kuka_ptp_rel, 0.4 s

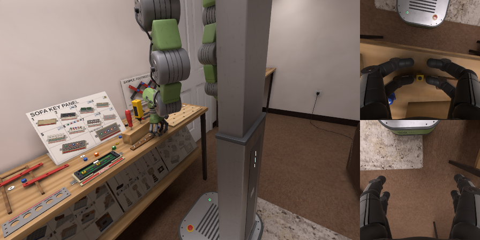R joints 101 -20 18 68 160 77 57, 67 -425 689, -1 0 -100, 100 -1 -1, 126, tips 18 -74 147, 18 74 147, -18 74 147, -18 -74 147. L joints -28 -16 38 68 145 114 88, 407 26 826, -10 -1 -99, -13 99 0, 20, tips 18 19 130, 18 -18 130, -18 -19 129, -18 19 130. Torso joints 840. Base. Camera -275 609 1330, 60 -68 -43, -78 -62 -9

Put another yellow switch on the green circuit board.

L: PTP_REL {A1 0.00, A2 0.09, A3 -0.06, A4 -0.10, A5 0.05, A6 -0.08, A7 0.04}
L: GRIP(12.0)
L: SET_thumb({thumb_x 0.0, thumb_y -4.1, thumb_z 1.3})
L: SET_index({index_x 0.0, index_y 5.4, index_z 0.6})
L: SET_middle({middle_x 0.0, middle_y 4.0, middle_z 1.7})
L: SET_ring({ring_x 0.0, ring_y -4.4, ring_z 1.3})
